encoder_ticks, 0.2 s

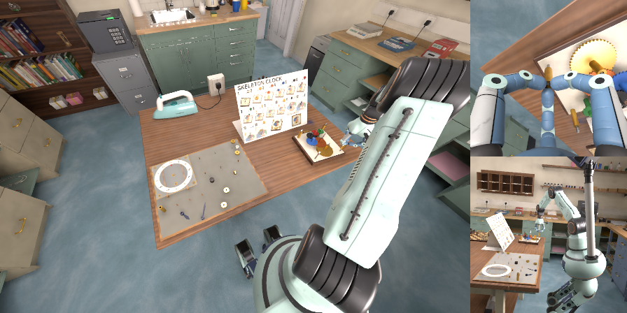R joints 60 42 80 10 54 -94, 268 -516 89, -1 0 -100, 88 48 -1, 8, tips 0 -13 132, 10 6 132, -11 5 132. Torso joints 222. Base. Head -24 55. Camera 41 181 679, 52 -23 -82, -41 -91 0
2735,2523,2955,2159,2665,973,8,0,-13,132,10,6,132,-11,5,132,222,0,0,2048,1774,2674

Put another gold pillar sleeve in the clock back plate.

2732,2541,2962,2163,2638,970,0,0,-9,129,6,3,129,-5,2,128,222,0,0,2048,1776,2673
